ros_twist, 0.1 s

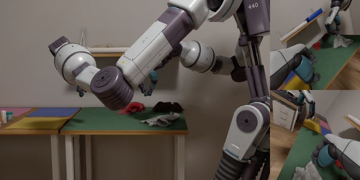R 494 10 920, 1 0 -100, 91 42 0, 0, tips 19 48 152, 31 62 155, 6 64 154. L 630 285 948, 7 -16 -98, -38 91 -18, 44, tips 21 -26 153, 30 -91 155, 6 -90 154. Base. Camera -784 1398 1202, 69 -71 -14, -72 -70 -1

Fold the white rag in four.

right_twist: {linear: {x: -0.068, y: 0.031, z: -0.047}, angular: {x: -0.16, y: -0.04, z: 0.14}}
right_gripper: {position: 0.033}
right_thumb: {thumb_x: 0.012, thumb_y: -0.051, thumb_z: -0.001}
right_index: {index_x: 0.003, index_y: 0.092, index_z: -0.016}
right_middle: {middle_x: 0.000, middle_y: 0.058, middle_z: -0.001}
left_twist: {linear: {x: 0.000, y: 0.000, z: 0.000}, angular: {x: 0.00, y: 0.00, z: 0.00}}
left_gripper: {position: 0.044}
left_thumb: {thumb_x: 0.000, thumb_y: 0.000, thumb_z: 0.000}
left_index: {index_x: 0.000, index_y: 0.000, index_z: 0.000}
left_middle: {middle_x: 0.000, middle_y: 0.000, middle_z: 0.000}
cmd_vel: {linear: {x: 0.000, y: 0.000}, angular: {z: 0.00}}
